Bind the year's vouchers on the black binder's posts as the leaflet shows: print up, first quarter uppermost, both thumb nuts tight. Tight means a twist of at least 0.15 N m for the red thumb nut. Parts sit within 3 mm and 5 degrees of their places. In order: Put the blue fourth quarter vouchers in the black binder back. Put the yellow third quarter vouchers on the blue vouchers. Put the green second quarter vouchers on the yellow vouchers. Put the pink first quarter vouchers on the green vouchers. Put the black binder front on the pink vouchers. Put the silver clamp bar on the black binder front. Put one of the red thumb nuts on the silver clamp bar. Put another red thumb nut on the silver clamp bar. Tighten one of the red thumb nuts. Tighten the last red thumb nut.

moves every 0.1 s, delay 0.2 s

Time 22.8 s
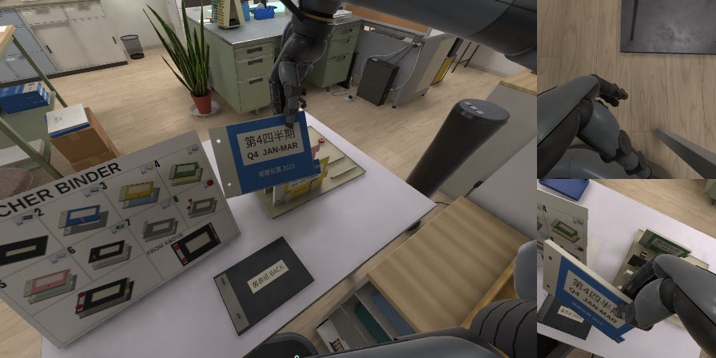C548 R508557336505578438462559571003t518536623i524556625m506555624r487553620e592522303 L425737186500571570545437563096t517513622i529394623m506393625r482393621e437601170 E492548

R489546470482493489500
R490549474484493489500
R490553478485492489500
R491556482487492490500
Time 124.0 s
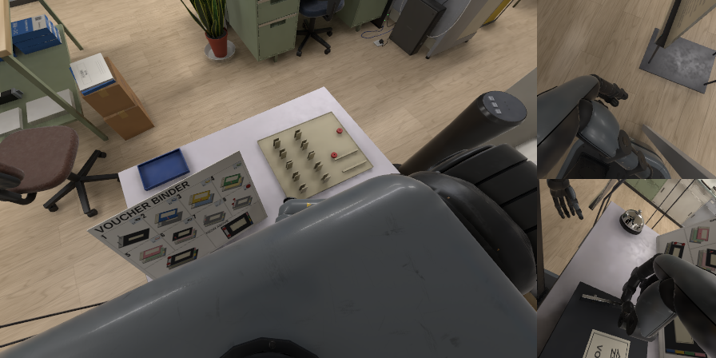C566 R496682258512599499405511470000t517538608i524551609m506544573r487540565e594603279 L442731170480571567525437574096t517513622i529394623m506393625r482393621e457596158 E475566

R501499500500500506500t500493500
R500499500500500506500
R500502500500499504500
R500506501
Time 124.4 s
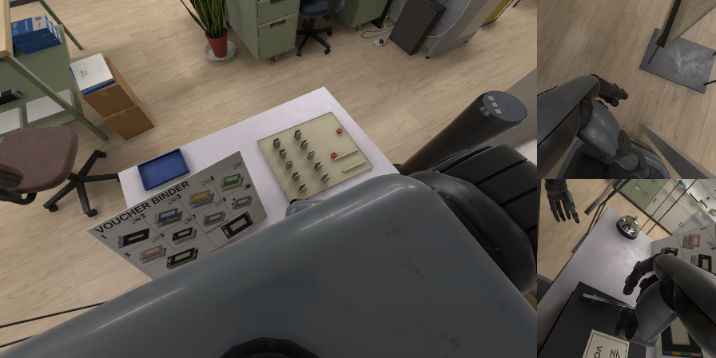C566 R496681258503600500405502469009t517528608i526565609m506544575r487540567e597601279 L442731170480571567525437574096t517513622i529394623m506393625r482393621e457596158 E475566

R500507501
R500507500
R500507499
R500507500
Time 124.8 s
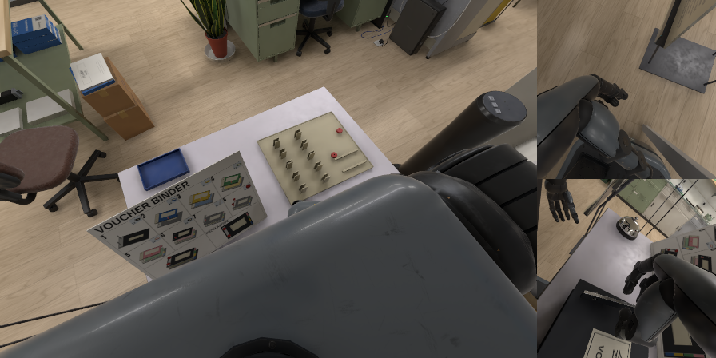C566 R496684259500600500405500468010t517528608i526565609m506544575r487540567e597600280 L442731170480571567525437574096t517513622i529394623m506393625r482393621e457596158 E475566

R500505500
hold
hold
hold
